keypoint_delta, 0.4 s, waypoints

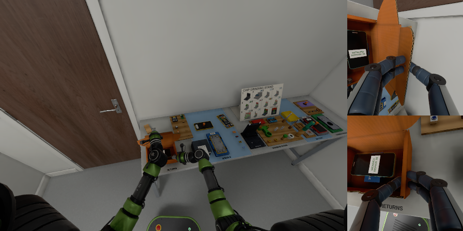R 24 882 423, -31 81 50, 93 17 32, 5, tips 0 -12 145, 12 11 146, -12 10 146. L -121 704 476, -16 70 70, -15 -72 68, 0, tips 0 8 145, 12 -7 145, -12 -8 146. Base. Camera 943, 0 74 68, 100 0 0

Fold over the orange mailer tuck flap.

R500500500505500502495499499t500514494i500489495m500488495 L506555471491430539488438550t500476486i500516492m500518492 B500500500
